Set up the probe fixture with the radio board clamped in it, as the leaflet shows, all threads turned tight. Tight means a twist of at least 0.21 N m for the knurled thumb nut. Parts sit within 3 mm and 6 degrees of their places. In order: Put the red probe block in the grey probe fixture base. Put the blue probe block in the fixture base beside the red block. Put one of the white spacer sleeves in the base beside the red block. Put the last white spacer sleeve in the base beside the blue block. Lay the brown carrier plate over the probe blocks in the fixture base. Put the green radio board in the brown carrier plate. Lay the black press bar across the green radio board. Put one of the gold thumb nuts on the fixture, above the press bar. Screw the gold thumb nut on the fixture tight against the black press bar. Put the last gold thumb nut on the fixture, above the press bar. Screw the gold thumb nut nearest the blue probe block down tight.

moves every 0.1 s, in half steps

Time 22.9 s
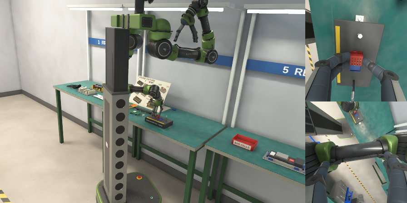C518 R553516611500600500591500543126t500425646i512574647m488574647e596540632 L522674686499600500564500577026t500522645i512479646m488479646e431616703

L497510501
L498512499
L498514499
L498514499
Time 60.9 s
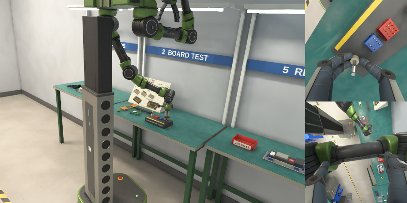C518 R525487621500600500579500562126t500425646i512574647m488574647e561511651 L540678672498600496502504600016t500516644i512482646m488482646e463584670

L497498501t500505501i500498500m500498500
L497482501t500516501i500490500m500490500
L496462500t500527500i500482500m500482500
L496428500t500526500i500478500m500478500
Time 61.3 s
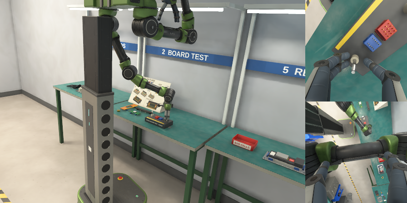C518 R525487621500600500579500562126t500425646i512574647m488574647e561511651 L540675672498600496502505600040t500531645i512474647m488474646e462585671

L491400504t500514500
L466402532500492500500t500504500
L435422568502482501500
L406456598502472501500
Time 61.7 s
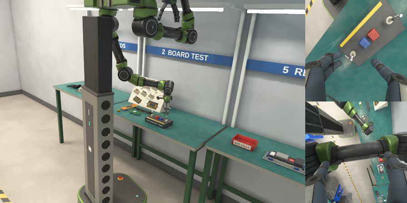C518 R525487621500600500579500562126t500425646i512574647m488574647e561511651 L536660676499600496498504600069t500544645i512458647m488458646e452589673

L392478613502468501500
L386494620502468501500
L385498619504468502500
L385502619504468502500
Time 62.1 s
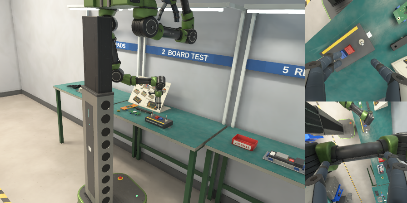C518 R524487621500600500579500562126t500425646i512574647m488574647e561511651 L518658696499600496480504598069t500544645i512458646m488458646e435593678

L385504617504466502500
L388512616504466502500
L388520616504468502500
L391528615504468500500
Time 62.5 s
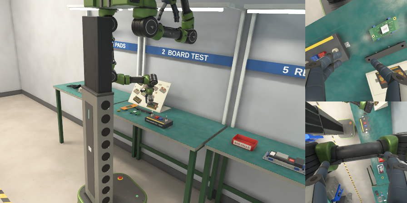C518 R524487621500600500579500562126t500425646i512574647m488574647e561511651 L499659716499600497461503592069t500544645i512458646m488458646e423594678

L389534614504468500500
L391536615504468500500
L391536615504468502500
L391538615504468502500
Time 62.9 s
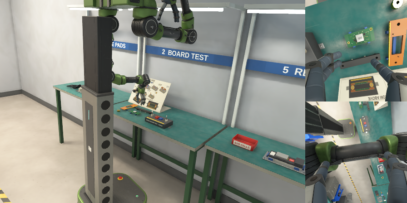C518 R524487621500600500579500562126t500425646i512574647m488574647e561511651 L481665735500600498445502583069t500544645i512458646m488458646e418594676

L392538613504468502500
L400534606504472500500
L410532596504474500500
L426530577502480501500
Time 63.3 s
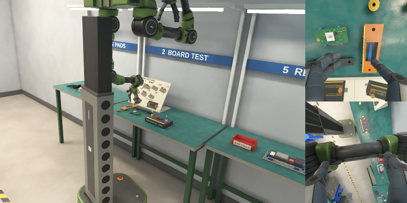C518 R524487621500600500579500562126t500425646i512574647m488574647e561511651 L463671753500600499431501573069t500544645i512458646m488458646e421594677

L444530559502484501500
L466522537502490501500
L482512518
hold
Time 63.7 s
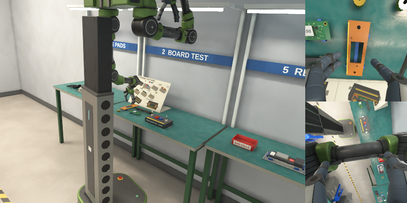C518 R524487621500600500579500562126t500425646i512574647m488574647e561511651 L456675761500600499426501567069t500544645i512458646m488458646e423594681

hold
hold
hold
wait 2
L502498496
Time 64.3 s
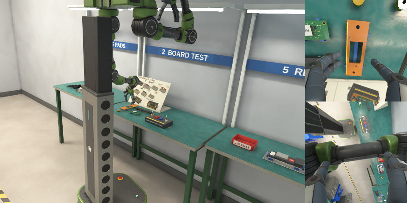C518 R524487621500600500579500562126t500425646i512574647m488574647e561511651 L456676762500600499426500567069t500544645i512458646m488458646e423594681

hold
hold
hold
hold
L496514498
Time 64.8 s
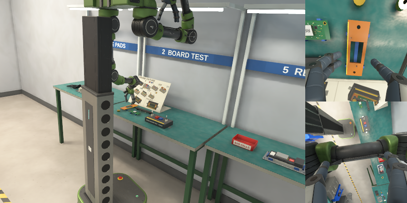C518 R524487621500600500579500562126t500425646i512574647m488574647e561511651 L456675761500600500426500567069t500544645i512458646m488458646e423594681

L496528498
L496540498
L497542496
L497538496
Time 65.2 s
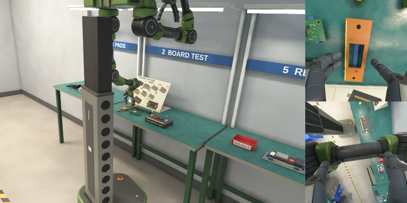C518 R524487621500600500579500562126t500425646i512574647m488574647e561511651 L456682761500600499426500567069t500544645i512458646m488458646e424594682

L499532497
L498522499
L498512499
L498504499
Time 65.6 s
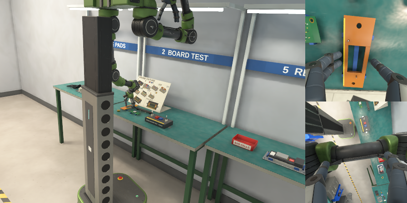C518 R524487621500600500579500562126t500425646i512574647m488574647e561511651 L456686761500600499426500567069t500544645i512458646m488458646e425594684

hold
hold
Lt500495500i500504500m500504500
Lt500487500i500512500m500512500
Lt500499500i500501500m500501500
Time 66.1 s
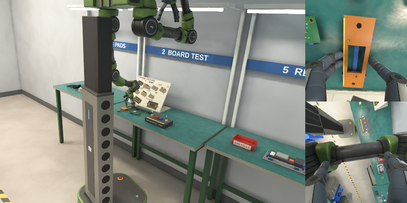C518 R524487621500600500579500562126t500425646i512574647m488574647e561511651 L456686761500600500426500567056t500537645i512464647m488464646e425594684

Lt500494500i500505500m500505500
Lt500489498i500508499m500508499
Lt500480496i500516498m500516498
Li500515497
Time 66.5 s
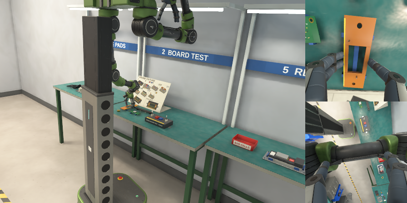C518 R524487621500600500579500562126t500425646i512574647m488574647e561511651 L456686761500600499426500567052t500535645i512465647m488465646e425594684

Lt500481496i500516497m500516497
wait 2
L499478497
L503454495500502500500
L514430480500510500500
L530420463500520500500
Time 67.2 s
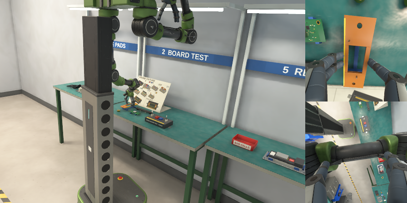C518 R524487621500600500579500562126t500425646i512574647m488574647e561511651 L456682761500600500426500568052t500535645i512465647m488465646e423594681

L554420437500534500500
L574426414500546500500
L590434397500556500500
L597440387500562500500
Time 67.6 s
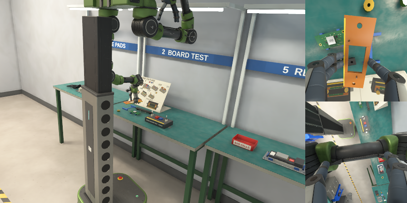C518 R524487621500600500579500562126t500425646i512574647m488574647e561511651 L468667748499600500445500584052t500535645i512465647m488465646e417594674

L600446385498566499500
L603454384498566499500
L604464382498566499500
L606476378498568499500
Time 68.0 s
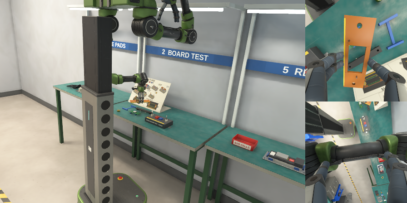C518 R524487621500600500579500562126t500425646i512574647m488574647e561511651 L485659729499600501480499598052t500535645i512465647m488465646e412594673

L607486377496568498500
L609494376496570498500
L609498376496568498500
L608500378498568499500
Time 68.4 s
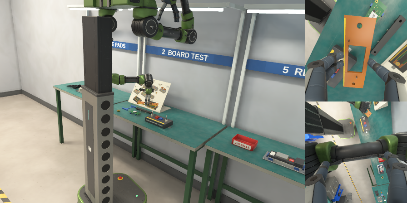C518 R524487621500600500579500562126t500425646i512574647m488574647e561511651 L503658708499600500520500598052t500535645i512465647m488465646e415594677

L605500380498566499500
L598502388498564499500
L584508403496554498500
L567514424496544498500
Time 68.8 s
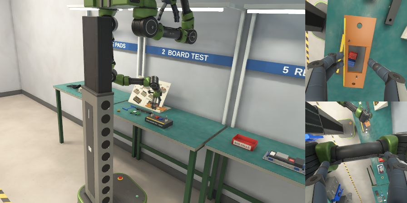C518 R525487621500600500579500562126t500425646i512574647m488574647e561511651 L520658690499600500554501584052t500535645i512465647m488465646e425594678

L543528450496528498500
L522536473
L505530489
hold
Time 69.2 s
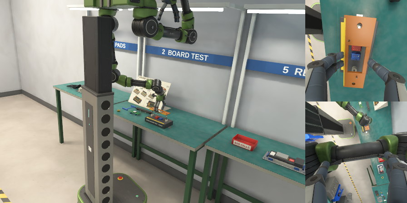C518 R525487621500600500579500562126t500425646i512574647m488574647e561511651 L526663683499600499564501577052t500535645i512465647m488465646e429594677

hold
hold
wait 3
L500500500
L501504498
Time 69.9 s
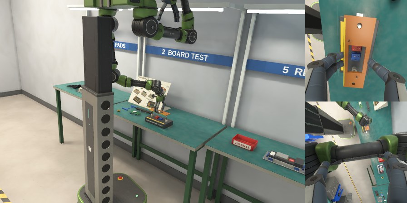C518 R525487621500600500579500562126t500425646i512574647m488574647e561511651 L526664683499600499564501577052t500535645i512465647m488465646e429594677

L499506497503500499500
L498510499
L498512499
L498514499500500500500
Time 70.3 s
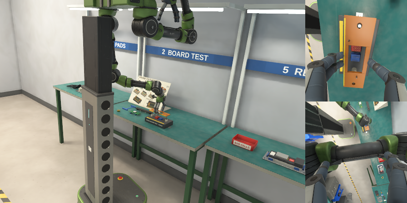C518 R525487621500600500579500562126t500425646i512574647m488574647e561511651 L526666683499600500564500577052t500535645i512465647m488465646e430594677

L498514499
L498512499
L497512501
L497512501
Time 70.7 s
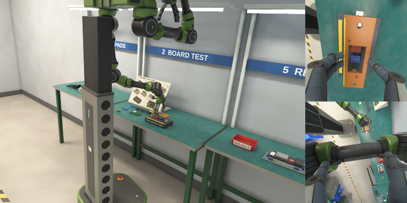C518 R525487621500600500579500562126t500425646i512574647m488574647e561511651 L526668683499600500564501577052t500535645i512465647m488465646e431594677

L496514500
L498514499
L498514499
L498512499
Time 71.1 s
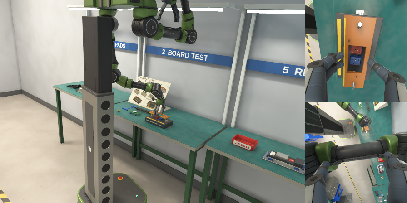C518 R524487621500600500579500562126t500425646i512574647m488574647e561511651 L526671683499600500564501577052t500535645i512465647m488465646e431594677

L498512499
L498512499
L498514499
L498514499
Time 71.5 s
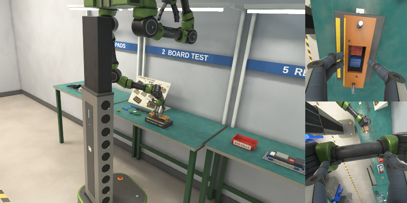C518 R525487621500600500579500562126t500425646i512574647m488574647e561511651 L526673683499600500564501577052t500535645i512465647m488465646e432594677

L498512499
L498512499
hold
L498504499
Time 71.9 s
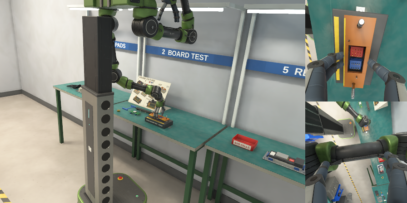C518 R525487621500600500579500562126t500425646i512574647m488574647e561511651 L526676683499600500564501577052t500535645i512465647m488465646e432594677

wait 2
Lt500489498i500510498m500510498
Lt500498500i500502500m500502500
Lt500501500i500499500m500499500
Lt500502500i500497500m500497500
Lt500503500i500496500m500496500
Lt500503500i500496500m500496500
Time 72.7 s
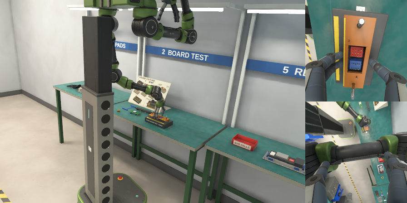C518 R525487621500600500579500562126t500425646i512574647m488574647e561511651 L526676683499600500564501577059t500538645i512462647m488462647e433594677

Lt500503500i500498500m500498500
hold
L498490499t500502500
L498470499
L495444502
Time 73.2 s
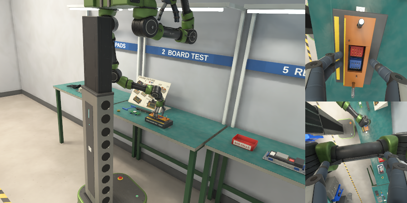C518 R525487621500600500579500562126t500425646i512574647m488574647e561511651 L526674683499600500564501577063t500541645i512460647m488460647e432594677

L489414508
L470406525t500495500i500505500m500505500
L433424554500498500500
L399454581t500495500i500505500m500505500
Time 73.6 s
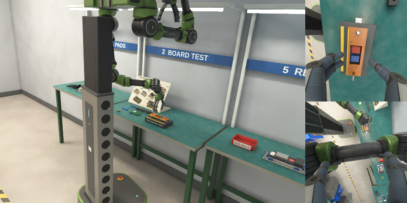C518 R525487621500600500579500562126t500425646i512574647m488574647e561511651 L522660687500600500564500577057t500538645i512463647m488463647e425594678

L379480598500496500500t500495500i500505500m500505500
L372496604500496500500t500495500i500505500m500505500
L372512604t500499500i500501500m500501500
L375528603502496501500t500494499i500505499m500505499
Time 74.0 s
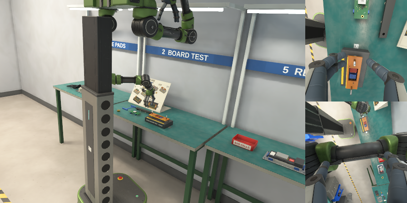C518 R524487621500600500579500562126t500425646i512574647m488574647e561511651 L504658702500600499562501578048t500533645i512468647m488468647e406593675

L381546599503496499500t500499500i500502500m500502500
L389556592503496499500t500493499i500506499m500506499
L398560583503496499500t500501501i500500501m500500501
L410556571i500499500m500499500
